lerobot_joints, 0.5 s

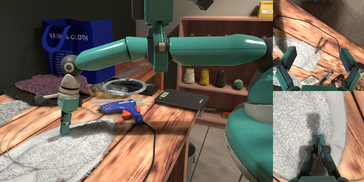R joints 8 79 24 -14 63 -35, 727 -257 26, 22 10 -97, 49 -87 3, 1. L joints -36 29 85 -16 78 42, 439 -1 322, 0 0 -100, 0 100 0, 96. Torso joints 523. Camera 504 452 446, -5 -93 -37, -100 6 -2
{"right_j1.pos": 8.1, "right_j2.pos": 78.8, "right_j3.pos": 24.2, "right_j4.pos": -13.6, "right_j5.pos": 62.6, "right_j6.pos": -35.3, "right_grip.pos": 1, "left_j1.pos": -36.5, "left_j2.pos": 29.5, "left_j3.pos": 84.9, "left_j4.pos": -16.3, "left_j5.pos": 78.4, "left_j6.pos": 41.6, "left_grip.pos": 100, "t1.pos": 522.9}

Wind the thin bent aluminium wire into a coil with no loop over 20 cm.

{"right_j1.pos": 8.1, "right_j2.pos": 80.2, "right_j3.pos": 21.6, "right_j4.pos": -13.9, "right_j5.pos": 63.9, "right_j6.pos": -35.5, "right_grip.pos": 13, "left_j1.pos": -36.5, "left_j2.pos": 29.6, "left_j3.pos": 84.8, "left_j4.pos": -16.3, "left_j5.pos": 78.4, "left_j6.pos": 41.6, "left_grip.pos": 100, "t1.pos": 522.8}
